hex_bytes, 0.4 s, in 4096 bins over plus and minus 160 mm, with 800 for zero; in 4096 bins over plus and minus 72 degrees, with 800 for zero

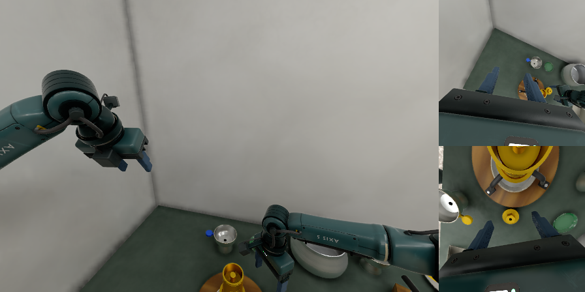R 145 530 339, 0 100 -1, -42 1 91, 82. L -208 183 374, 2 81 59, 100 0 -4, 53. Base. Camera 677, 0 33 94, 100 0 0

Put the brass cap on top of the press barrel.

60574BB1A8087FA59041F80080080080080080084A800800800
